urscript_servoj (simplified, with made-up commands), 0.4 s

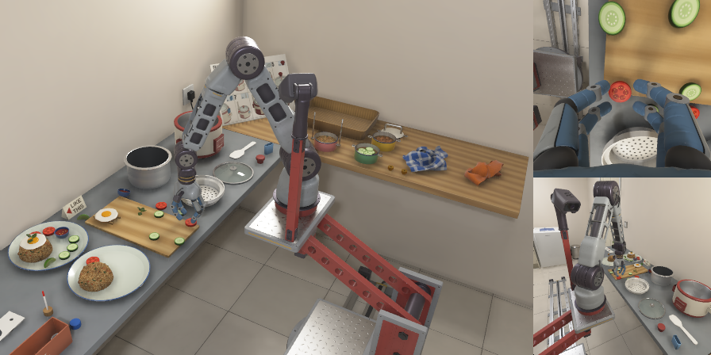R joints -40 23 132 0 25 30, 573 258 54, 0 0 -100, 98 18 0, 32, tips 18 -24 147, 18 24 147, -18 24 147, -18 -24 147. Torso joints 436. Base. Camera -320 1442 1183, 37 -75 -55, -88 -47 4
servoj([-0.7030, 0.4028, 2.3067, 0.0066, 0.4279, 0.5157])
rq_move(190)
set_thumb([0.018, -0.024, 0.147])
set_index([0.018, 0.024, 0.147])
set_middle([-0.018, 0.024, 0.147])
set_ring([-0.018, -0.024, 0.147])
set_torso([0.436])
set_base([0.000, 0.000, 0.0000])

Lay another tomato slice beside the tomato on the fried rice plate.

servoj([-0.6988, 0.4071, 2.3135, 0.0057, 0.4186, 0.5063])
